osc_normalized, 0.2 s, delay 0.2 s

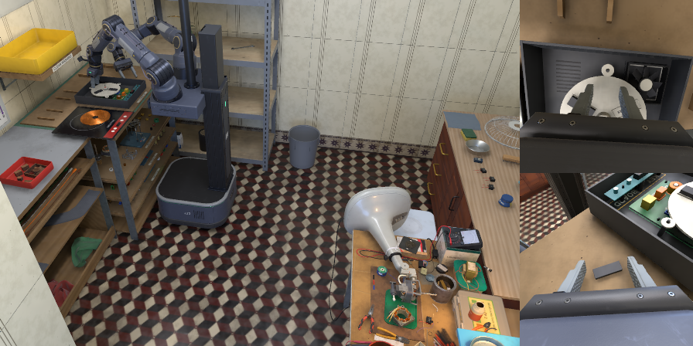R 464 -225 37, -60 49 -64, 63 78 0, 67. L 588 -19 82, 22 0 -98, 1 -100 0, 41. Base. Camera -831 2178 1316, 14 -77 -62, -98 -19 1

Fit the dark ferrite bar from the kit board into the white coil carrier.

[0.004, 0.007, -0.005, 0.000, 0.000, 0.000, -0.22, 0.000, 0.000, 0.000, 0.000, 0.000, 0.000, 0.25, 0.000, 0.000, 0.000]
